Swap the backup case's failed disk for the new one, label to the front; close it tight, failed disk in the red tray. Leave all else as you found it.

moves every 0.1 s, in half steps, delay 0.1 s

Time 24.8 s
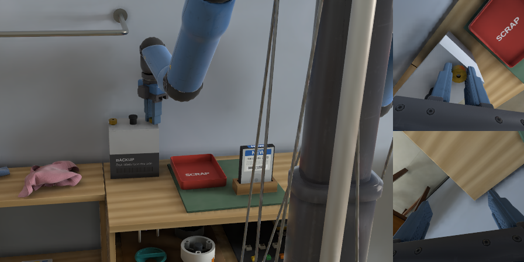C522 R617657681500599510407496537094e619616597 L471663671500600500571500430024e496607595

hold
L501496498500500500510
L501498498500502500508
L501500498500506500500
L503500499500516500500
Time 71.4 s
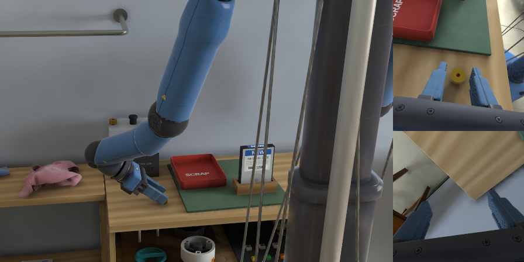C522 R617657681500599510407496537094e619616597 L483699615577562514516502401040e489619563

L498426499557550530500
L497420501566556534500
L495416502568560538500
L495416502567564540500
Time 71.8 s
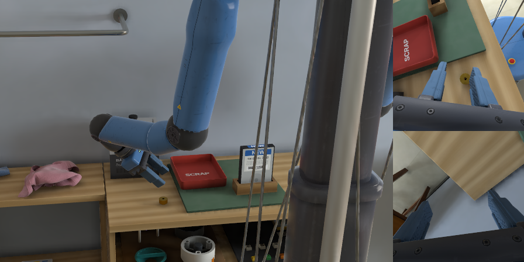C522 R617657681500599510407496537094e619616597 L483683615567572515478540411040e501623554

L494416503562568541500
L492418507558570544500
L485428515555572545500
L477440524550574546500
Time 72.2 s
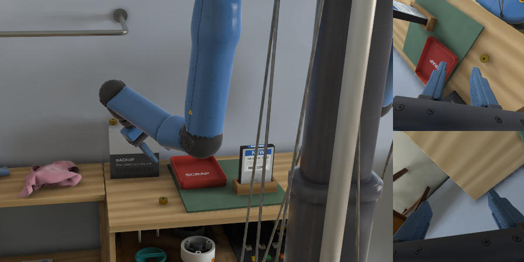C522 R617657681500599510407496537094e619616597 L481664616551583522427555460040e508625547

L471458536541576546500
L463472546533580544500
L454486557524582539500
L448498565516584537500
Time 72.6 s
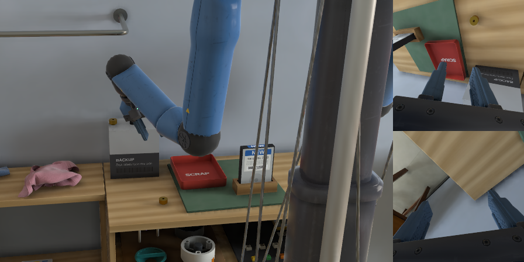C522 R617657681499599510407496537094e619616597 L475654623534590525408528526040e505624551

L446504568511586534500
L446504568508588530500
L444504567508590527500
L445504565506590526500
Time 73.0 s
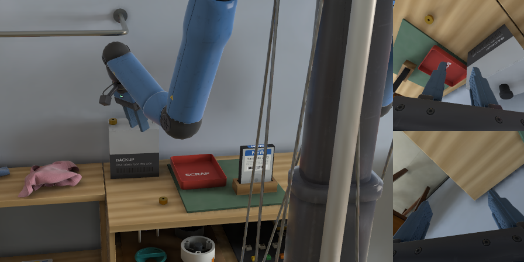C522 R617657681500599510407496537094e619616597 L463654638524596515441502581040e494619568

L446504568502590524500
L446504568500590521500
L446504568500590521500
L446504568503586520500
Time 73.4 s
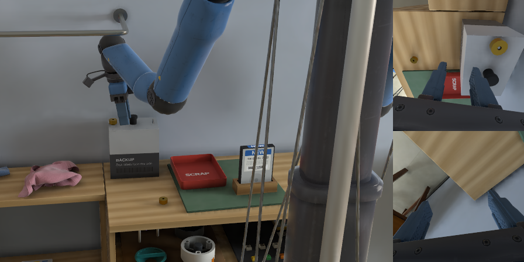C522 R617657681500599510407496537094e619616597 L450656653513599503507496600040e485610585

L456502553505568516500
L473500533502546513500
L487500515501524507500
hold
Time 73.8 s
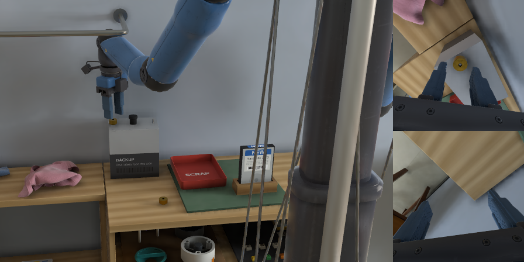C522 R617657682500599510407496537094e619616597 L441656665501600500556499583040e481600596

hold
hold
L500514500500498500496
L500528500
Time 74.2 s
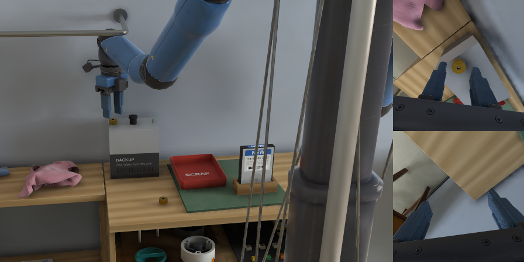C522 R617657681499599510407496537094e619616597 L440656666500600500559500581040e481600597

L500532500
L501528498
L501516498
hold
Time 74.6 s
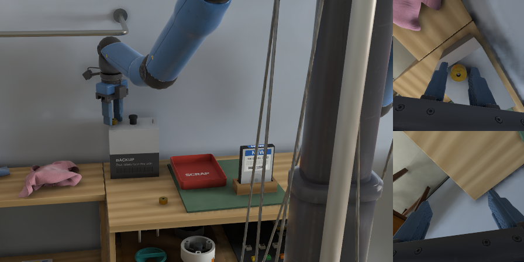C522 R617657681499599510407496537094e619616597 L440663666500600500558500581036e481600597

L500500500
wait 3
L500498500500500500476
hold
L501500498
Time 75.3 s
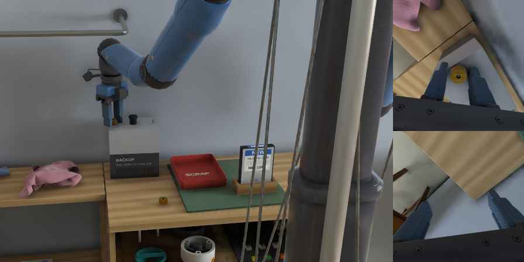C522 R617657681499599510407496537094e619616597 L440663666500600500558500581036e481600597

hold
hold
hold
L500498500500476500500
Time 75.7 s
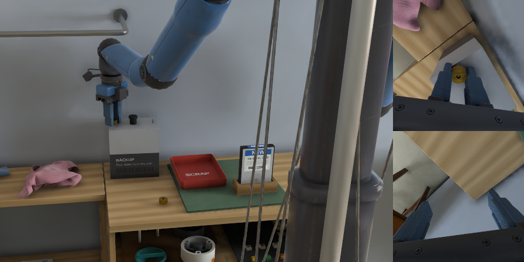C522 R617657681499599510407496537094e619616597 L440663666500600500558500581024e481600597

L500498500500432500500
L500496500500400500500
L501494498500392500500
L501492498500392500500
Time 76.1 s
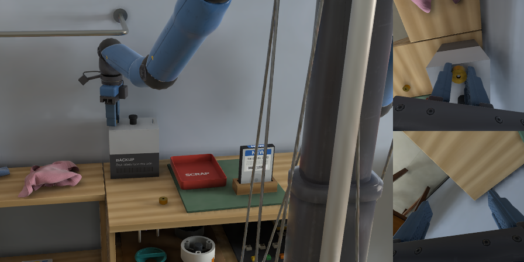C522 R617657681500599510407496537094e619616597 L440663666500600500507500600024e481600597

L501492498500392500500
L501492498500390500500
L501492498500390500500
L501492498500392500500
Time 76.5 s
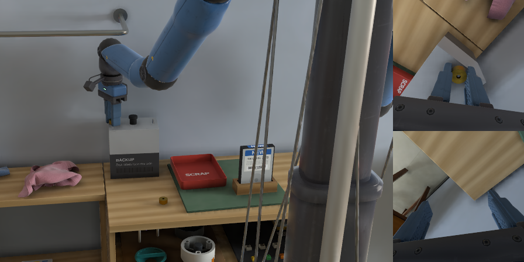C522 R617657682500599510407496537094e619616597 L440663666500600500430500572024e481600596

L501492498500392500500
L501492498500390500500
L501492498500390500500
L501492498500392500500
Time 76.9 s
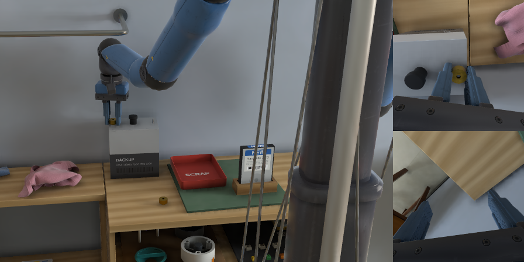C522 R617657682500599510407496537094e619616597 L440663666500600500400500497024e481600596

L501492498500392500500
L501492498500390500500
L501492498501390498500
L501492498501392498500
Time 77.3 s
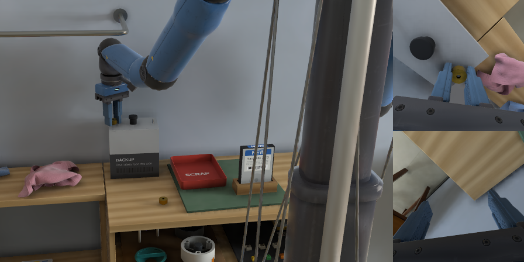C522 R617657682500599510407496537094e619616597 L440663666500600500436500423024e481600597

L501492498500392500500
L503492499501390498500
L503492499501390498500
L503492499500392500500
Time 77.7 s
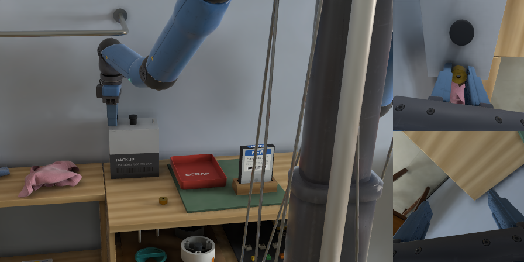C522 R617657682500599510407496536094e619616597 L440663666500600500514500401024e481600597

L503492499500392500500
L503492499500416500500
L501492498500460500500
hold
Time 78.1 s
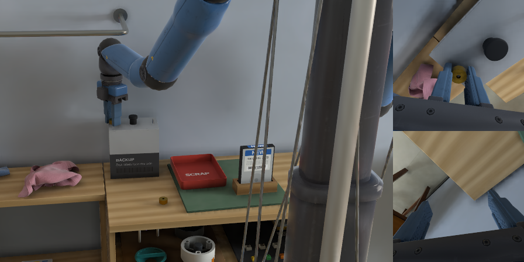C522 R617657682500599510407496536094e619616597 L440663666500600500573500432024e481600596

hold
L503496499500500500510
L503498499501502498508
L503498499501506498500
L503498499500516500500
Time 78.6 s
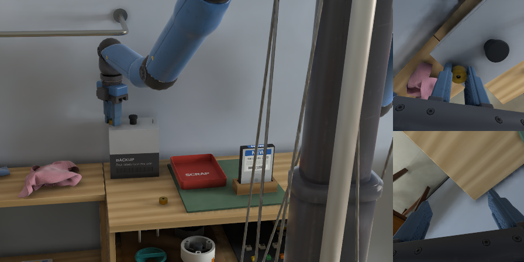C522 R617657681500599510407496536094e619616597 L440663666500600501574500432024e481600597

L503498499500552500500
L501500498500590500500
L499502497500608500500
L498502499500610500500
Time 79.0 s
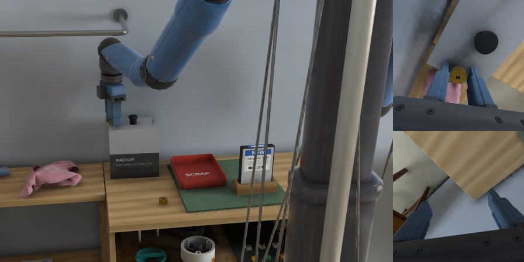C522 R617657681499599510407496537094e619616597 L441663666500600501542500409032e481600597

L500500500500610500500
L501498498500612500500
L501500498500610500500
L500500500500610500500
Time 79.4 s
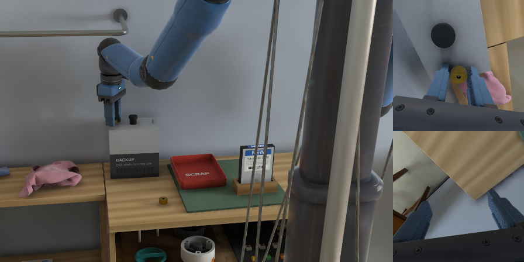C522 R617657681500599510407496537094e619616597 L440663666500600500459501409032e481600597

L500498500500610500500
L501498498500610500500
L500500500500610500500
L500500500502610501500
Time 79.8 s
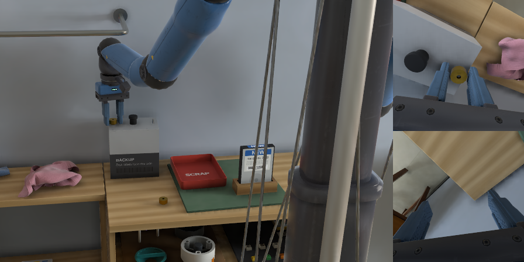C522 R617657681499599510407496537094e619616597 L440663666501600500405501470032e481600597

L500498500502610501500
L501500498500610500500
L500498500500610500500
L500498500500610500500
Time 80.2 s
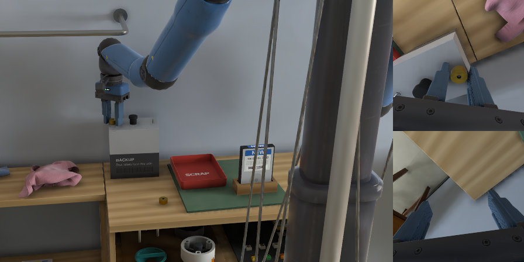C522 R617657681499599510407496537094e619616597 L440663666500600500414500551032e481600597

L500500500500610500500
L500500500500610500500
L500500500502612501500
L501498498502610501500
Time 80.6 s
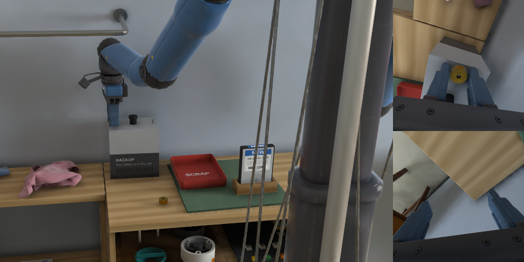C522 R617657681499599510407496537094e619616597 L440663666501600500482500598032e481599597

L501500498500610500500
L500500500500602500500
L500498500500564500500
L500498500500522500500
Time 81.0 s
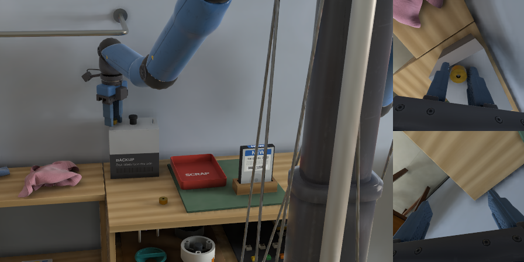C522 R617657681499599510407496537094e619616597 L440663666500600500560500580032e481600597

hold
hold
L499500497500498500485
hold
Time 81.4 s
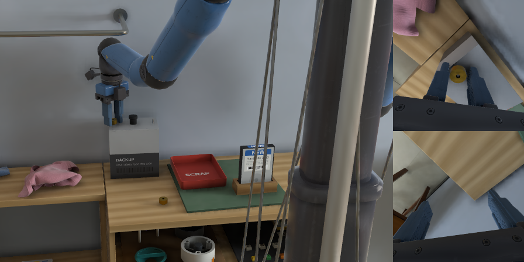C522 R617657681499599510407496537094e619616597 L440663666500600500567500574032e481600597

L500500500500496500500
L500500500500484500500
L500500500500446500500
L501498498500408500500
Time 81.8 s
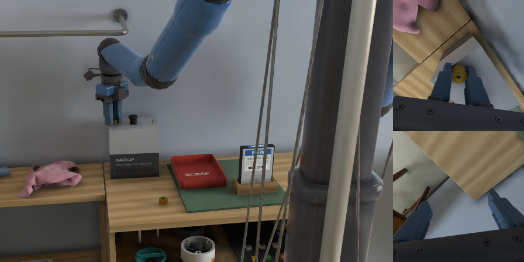C522 R617657681499599510407496537094e619616597 L440663666500600500558500581025e481600597

L501498498500394500500
L501496498500390500491
L501494498500390500500
L501494498500390500500
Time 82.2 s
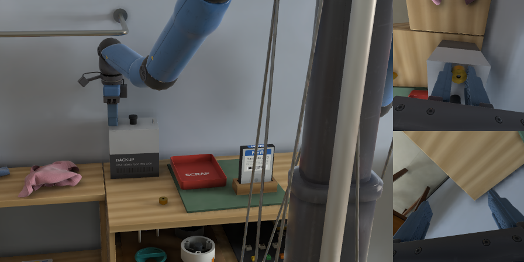C522 R617657682500599510407496537094e619616597 L440663666500600500481500598024e481600597

L501494498500390500500
L501494498500390500500
L501492498498388499500
L501492498498388499500
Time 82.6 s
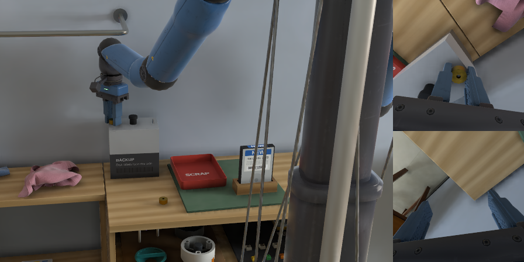C522 R617657682500599510407496537094e619616597 L440663666500600501414500551024e481600596

L501492498500390500500
L501492498500390500500
L501492498500390500500
L502492497500390500500
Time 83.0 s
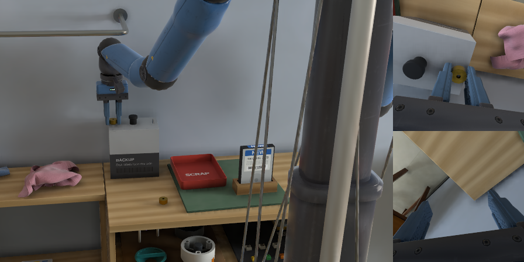C522 R617657682500599510407496537094e619616597 L440663666500600500405500469024e481600597

L502492497500390500500
L502492497500390500500
L501492498500388500500
L501492498500390500500
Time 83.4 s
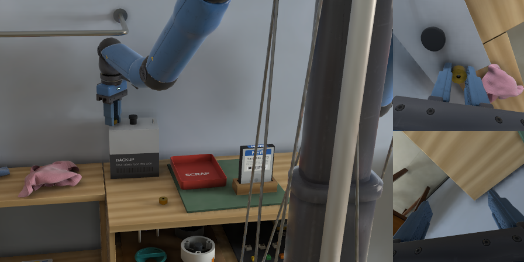C522 R617657682500599510407496537094e619616597 L440663666500600500460500408024e481600596

L501492498501390498500
L501492498501390498500
L503492499500390500500
L503492499500396500500
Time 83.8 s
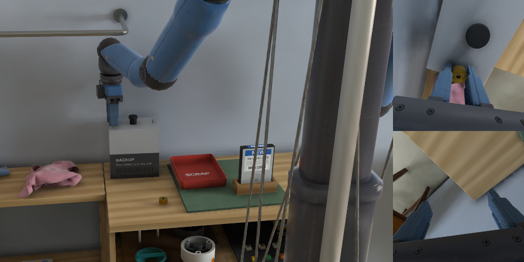C522 R617657682500599510407496537094e619616597 L440663666500600500542500409024e481600596

L503492499500436500500
L501492498500480500500
hold
hold
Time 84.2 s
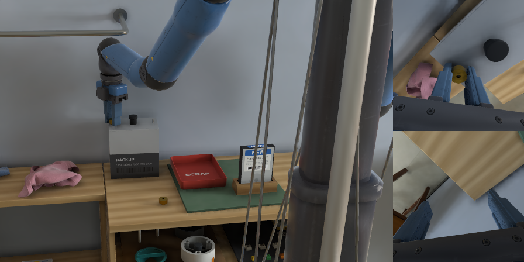C522 R617657682500599510407496537094e619616597 L440663666500600500574500432024e481600596

L503496499500500500510
L503498499500502500508
L503498499500506500500
L501498498500516500500
L501500498500552500500
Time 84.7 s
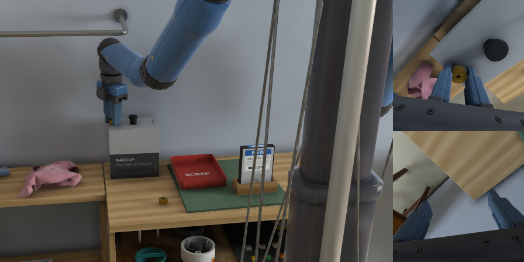C522 R617657681500599510407496536094e619616597 L440663666500600500572500431031e481600597

L501502498500592500500
L501502498500608500500
L500500500500610500500
L500498500500612500500
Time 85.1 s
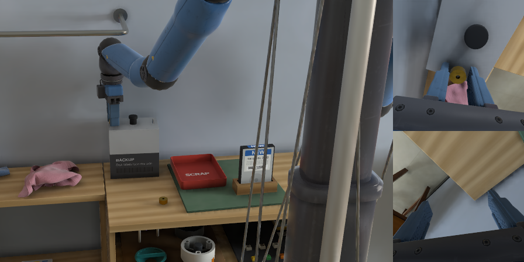C522 R617657681499599510407496537094e619616597 L440663666500600501522500402032e481600596

L500498500500612500500
L501500498500612500500
L500500500500612500500
L500500500500612500500
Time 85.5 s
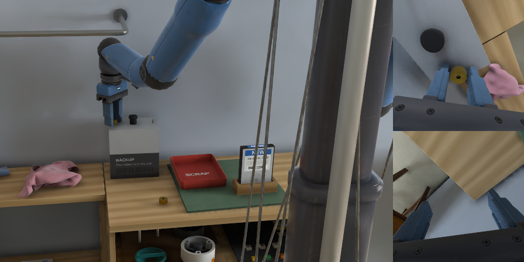C522 R617657681499599510407496537094e619616597 L440663666500600500440501420032e481600597

L498498499500612500500
L499500497500612500500
L501500498500610500500
L500500500500612500500
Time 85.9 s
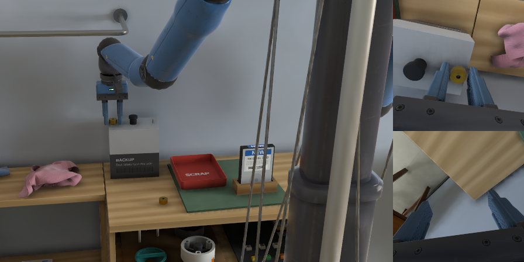C522 R617657681499599510407496537094e619616597 L440663666500600500400500493032e481600597

L500498500502612501500
L500498500502612501500
L501500498500612500500
L500498500500612500500
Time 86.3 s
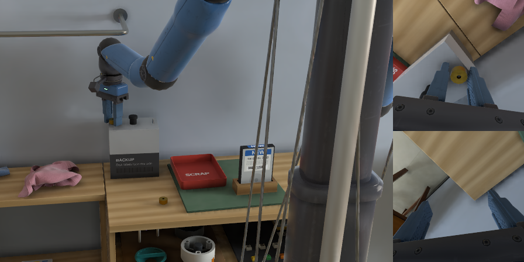C522 R617657681499599510407496537094e619616597 L440663666500600501430500571032e481600596

L500498500500610500500
L500500500500612500500
L500500500502612501500
L500500500502612501500
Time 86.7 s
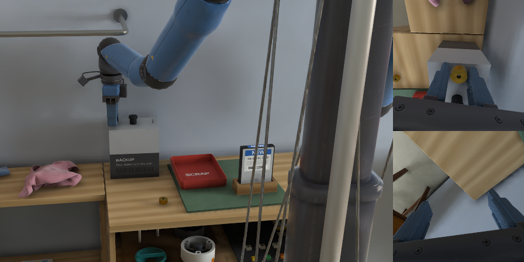C522 R617657681499599510407496537094e619616597 L440663666501600500508500600032e481600597

L501500498500604500500
L501498498500564500500
hold
L500500500500502500500
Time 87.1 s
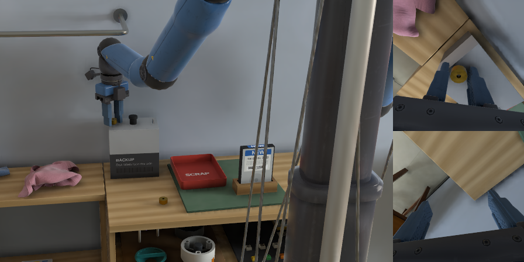C522 R617657681499599510407496537094e619616597 L440663666500600500571500571032e481600597

L500500500500500500500
L500498500
L500498500500500500485
hold
L500500500500498500500
